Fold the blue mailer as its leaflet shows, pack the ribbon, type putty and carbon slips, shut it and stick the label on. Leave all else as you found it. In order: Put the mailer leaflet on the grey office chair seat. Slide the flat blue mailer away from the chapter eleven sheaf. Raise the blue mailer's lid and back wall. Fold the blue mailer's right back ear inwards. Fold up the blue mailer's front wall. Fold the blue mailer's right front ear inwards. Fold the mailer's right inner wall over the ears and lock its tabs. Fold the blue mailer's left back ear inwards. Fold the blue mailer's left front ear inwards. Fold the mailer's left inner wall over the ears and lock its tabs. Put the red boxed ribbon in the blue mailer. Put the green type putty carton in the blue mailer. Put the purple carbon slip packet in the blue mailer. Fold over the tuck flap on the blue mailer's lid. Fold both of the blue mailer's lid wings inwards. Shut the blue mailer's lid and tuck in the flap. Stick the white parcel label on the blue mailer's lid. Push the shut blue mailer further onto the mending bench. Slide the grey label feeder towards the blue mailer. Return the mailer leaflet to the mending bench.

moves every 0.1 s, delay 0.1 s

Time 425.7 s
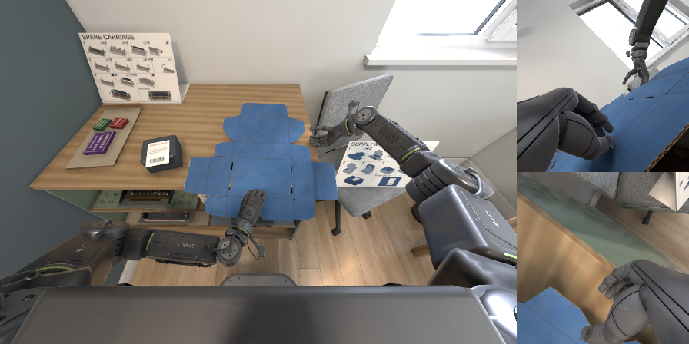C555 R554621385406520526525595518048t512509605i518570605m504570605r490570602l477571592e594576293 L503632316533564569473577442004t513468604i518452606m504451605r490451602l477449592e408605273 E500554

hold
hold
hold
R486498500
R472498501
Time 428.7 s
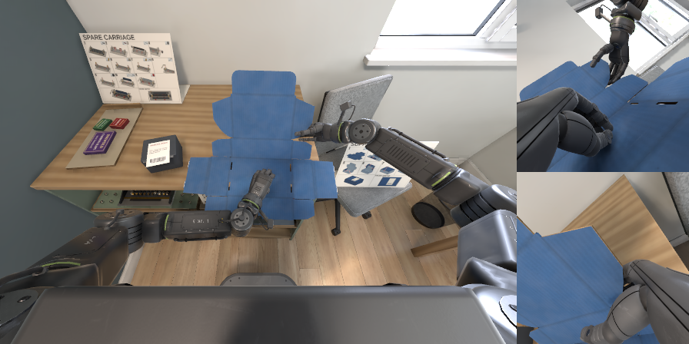C555 R532599362403523500511547587048t512509605i517569605m503571605r489572602l477572592e611576275 L510630335533564570473577442000t514461602i518451606m504451605r490451602l477449592e415604280 E500554

R500497470521488498500r500497500 Lt498534504
R500500471521488498500 Lt498535504
R501502472521488498500i500499500r500497500 Lt498537504
R501504472521488499500m501497500r501496500
R500506471521488499500i500502500 Lt498536502
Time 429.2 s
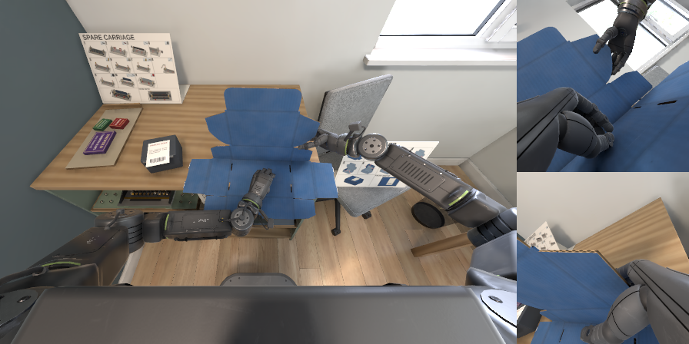C555 R533599349404528491496517598047t512509605i517568605m503570605r489572602l477572592e614581265 L510630335533564570473577442002t513466604i518452606m504451605r490451602l477449592e415604280 E500554

R500509471521489499500
R500511471521489499500 Lt499534501
R500515472522490499500r500497499 Lt499533502
R500518471522490500500m500499500
R500521471522490500500
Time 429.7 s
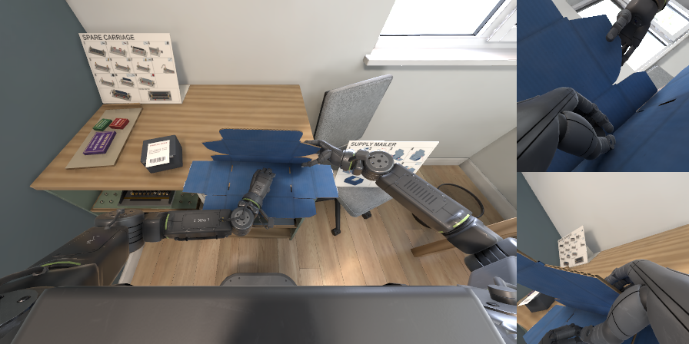C555 R533604336407534486480486597047t512509605i517569605m503569605r490570602l477572592e612592253 L510629335533564570473577442003t513467604i518452606m504451605r490451602l477449592e415604280 E500554

R500524472522490501500m500500501e483529474
R500527474522491501500 Lt498532502
R499528476521492501500m500501500
R499521484515494500500r500497500
R498510492507497500500
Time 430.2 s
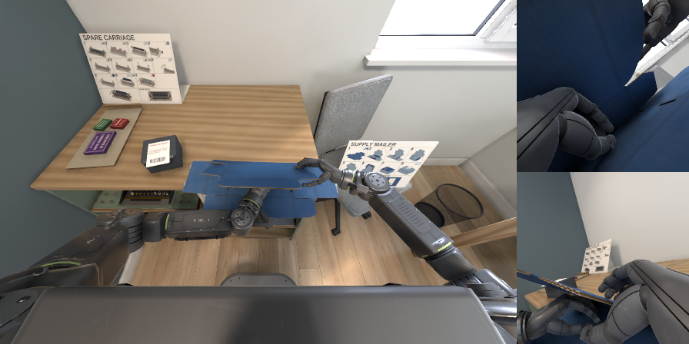C555 R534615326408537486469455584048t512509605i517569605m504571606r489573601l477572592e604604244 L510630335533564570473577442002t513467604i518452606m504452605r490452602l477449592e415605280 E500554

R497494505495501499500r500493501
R496481516486504499500r500491501
R497473525480506499500m499496499 Lt499532502
R498471530478508499500m500499500r500494500
R499473533478509499500
